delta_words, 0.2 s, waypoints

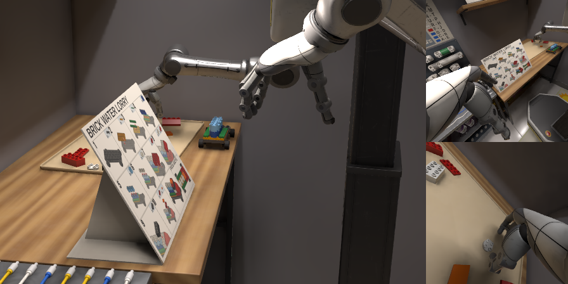R -214 531 1947, 2 99 13, -100 1 4, 31, tips 14 18 127, 17 83 127, 7 47 80, -11 43 71. L 127 233 929, 15 94 30, 90 0 -44, 104, tips 9 10 133, 25 -112 135, 6 -113 135, -11 -113 131. Base. Camera 578, 1 30 95, 100 -2 0

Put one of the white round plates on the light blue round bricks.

R left 2 down 5 tipaway 0 close 2t500502500i500497499m500499501r500501500 L right 1i500500500 B500500500
